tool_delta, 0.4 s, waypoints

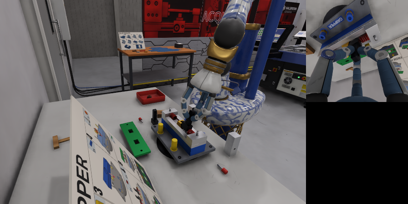R 128 260 442, -29 95 -8, -55 -24 -80, 10, tips 0 -15 147, 9 5 146, -13 7 147. Base. Camera 394, 1 44 90, 100 -2 0

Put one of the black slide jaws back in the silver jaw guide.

R501498501500500500490t500506497i496498498m508494496 B500500500
